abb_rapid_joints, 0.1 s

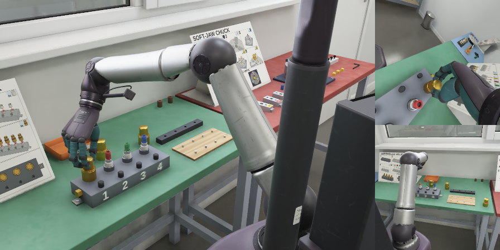R joints -21 39 6 67 32 85 -109, 488 305 96, 0 -1 -100, -62 79 0, 21, tips 14 28 124, 24 64 125, 6 65 125, -10 40 62, -21 40 56. Torso joints 468. Base. Camera -397 541 644, 77 -47 -44, -51 -86 2
MoveAbsJ [-20.6,38.6,5.8,66.8,32.2,84.9,-108.5], vmax, fine, tool0;
g_MoveTo 21.3;
Set_thumb [14.2,28.1,124.3];
Set_index [24.1,63.8,125.5];
Set_middle [5.8,65.0,124.8];
Set_ring [-9.7,40.4,61.6];
Set_little [-20.7,39.8,55.7];
Set_torso [468.5];
Set_base [0.0,0.0,0.0];

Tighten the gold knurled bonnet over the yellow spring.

MoveAbsJ [-21.6,28.7,2.0,82.4,39.2,63.2,-90.3], vmax, fine, tool0;
g_MoveTo 6.8;
Set_thumb [16.4,41.9,120.7];
Set_index [22.9,58.0,124.0];
Set_middle [5.6,61.1,123.5];
Set_ring [-9.7,40.4,58.6];
Set_little [-20.7,39.9,53.7];
